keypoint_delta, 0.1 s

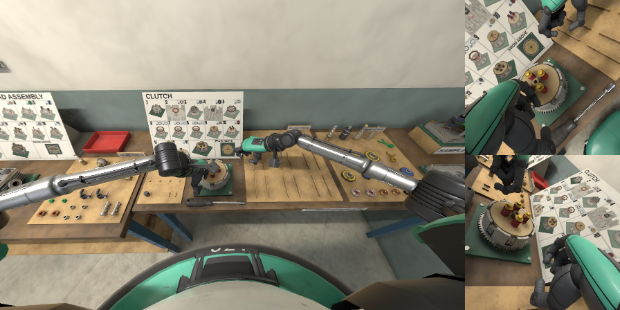R 55 522 392, -16 98 7, -89 -18 41, 14, tips 17 26 106, 17 68 108, 6 44 74, -10 40 66, -21 39 60. L -105 497 262, 4 97 -25, -21 -24 -95, 22, tips 16 -21 107, 17 -72 108, 6 -43 74, -10 -40 66, -22 -39 60. Base. Head -3 51. Camera 595, 0 78 62, 100 0 0

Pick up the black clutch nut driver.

R500500500496500503505501499t500500500i500500500m500500500r500500500l500500500 L502503469502509527493500521t500500500i500500500m500500500r500500499l500500499 B500500500 E500499
